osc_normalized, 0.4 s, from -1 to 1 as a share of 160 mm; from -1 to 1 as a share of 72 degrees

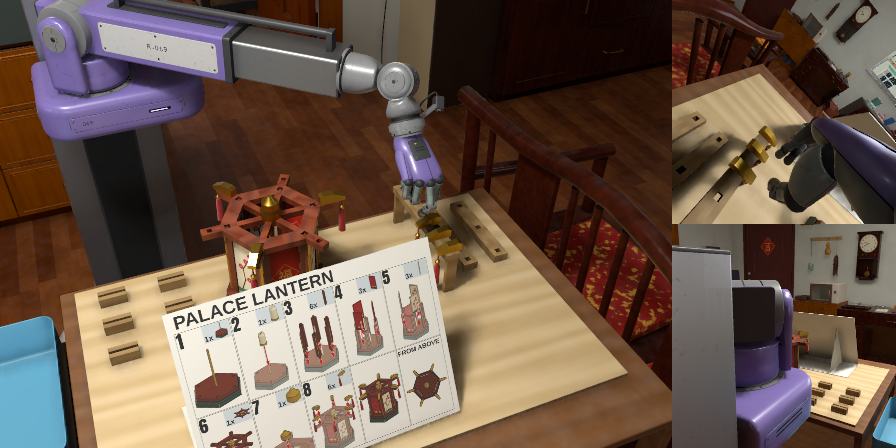R 596 508 977, -6 -7 -100, 100 6 -6, 27, tips 15 27 122, 24 68 123, 7 68 123, -9 31 78, -18 32 70. Base. Camera 1522 -26 1803, -72 28 -64, 37 93 -1

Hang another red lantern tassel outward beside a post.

[-0.070, 0.155, -0.235, 0.001, -0.006, -0.028, 0.43, 0.000, 0.000, 0.000, 0.000, 0.000, 0.000, 0.000, 0.000, 0.000, 0.000, 0.000, 0.000, 0.000, 0.000, 0.000, 0.000, 0.000, 0.000]
